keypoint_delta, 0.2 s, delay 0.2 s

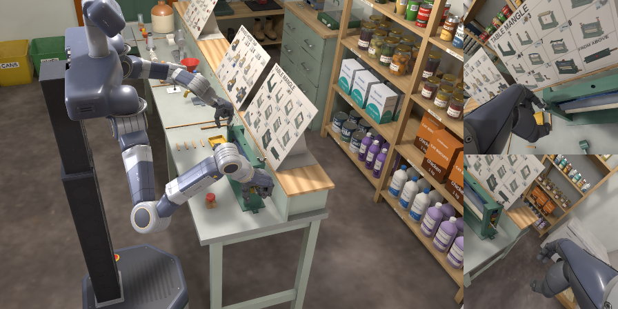R 95 920 985, 0 100 0, 85 -1 53, 40, tips 15 20 124, 23 74 125, 6 75 125, -10 40 66, -21 39 59. L -11 979 1490, -1 100 0, -77 -1 -64, 20, tips 15 -22 124, 15 -71 126, 7 -44 74, -10 -40 63, -22 -40 59. Base. Camera 1243, 1 61 79, 100 -2 0

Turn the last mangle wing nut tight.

R502501500500500499500501499t500500500i500501500r500500500l499500500 L525500516503500502496500497t500499500i499502500m499500500r500500502l500501501 B500500500
